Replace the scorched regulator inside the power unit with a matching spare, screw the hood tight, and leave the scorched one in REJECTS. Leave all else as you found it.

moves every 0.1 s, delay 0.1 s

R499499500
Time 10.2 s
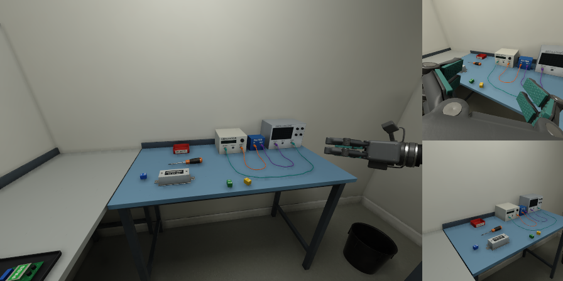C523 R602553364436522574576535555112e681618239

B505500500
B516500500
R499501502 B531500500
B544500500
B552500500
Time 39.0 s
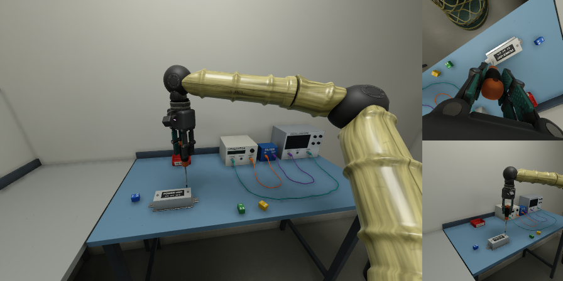C523 R477559369500600500429500570031e594517346

R500495499501554500500
R500496499500554500500
R499498500500553501500
R500499500500551500500
R500499499500547500500
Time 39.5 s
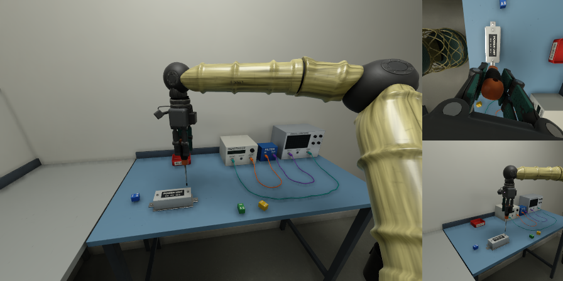C523 R477557369500600500523500597031e593504337

R499499499501544500500e497486489
R500499500500548500500e497487490
R500500501500553500500
R500499499500555500500
R499499498501556500500
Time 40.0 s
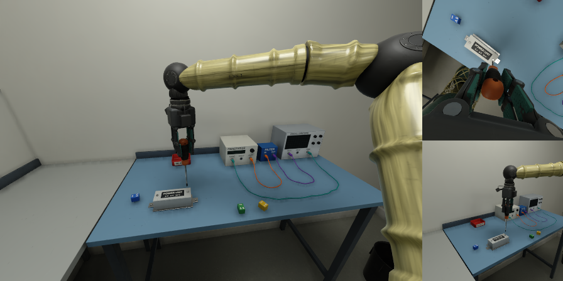C523 R477558369500600499592500539031e590495330

R499499500501557500500
R500499500500555500500
R500499500500537500500
R500499500500514500500
hold
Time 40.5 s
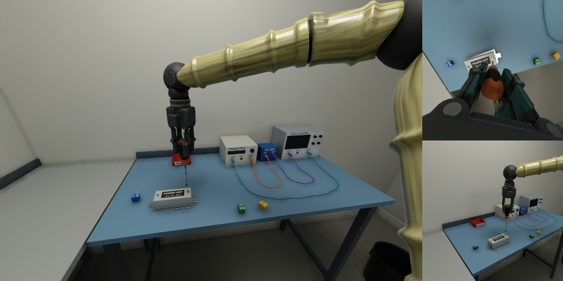C523 R477557369500600500589500455031e584482318

R500500500500500500500
hold
hold
R501510501500501500500
R501520502500502500500
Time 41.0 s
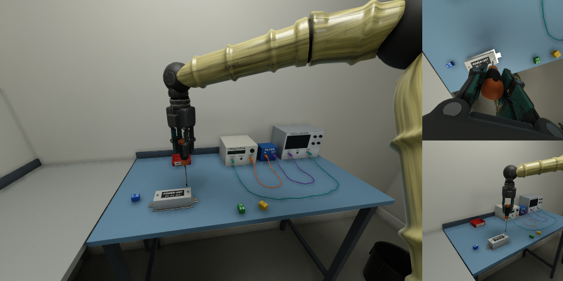C523 R477558369500600500589500454031e584481317

R501518501500502500500
R500510500
R500506499
R499505500
R499503500
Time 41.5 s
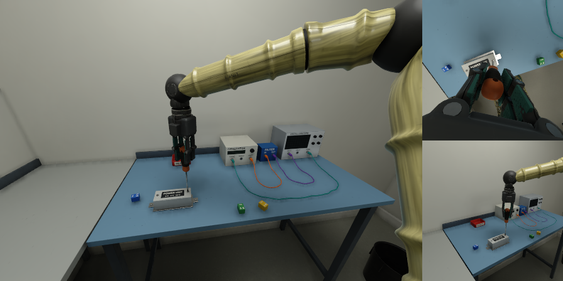C523 R477565370500600500588500452031e584483319

hold
hold
R500503500500476500500
R500503499500452500500
R501503500499444500500
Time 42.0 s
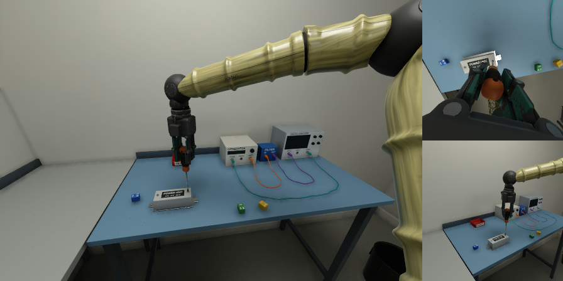C523 R477565369501600501597499475031e585484321

R501503500499443501500
R500503500499443500500
R500503500499443500500
R500503500499443500500
R501504500499444500500
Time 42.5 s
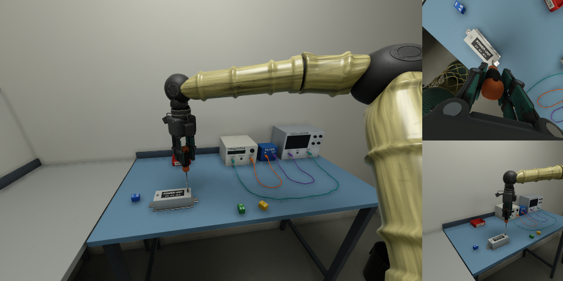C523 R477565369500600501569499573031e592498333

R500504501499444500500e507530521
R500504501499445500500e505529520
R500504501499446500500e504526517
R500504500500446500500e504525516
R500504500500446500500
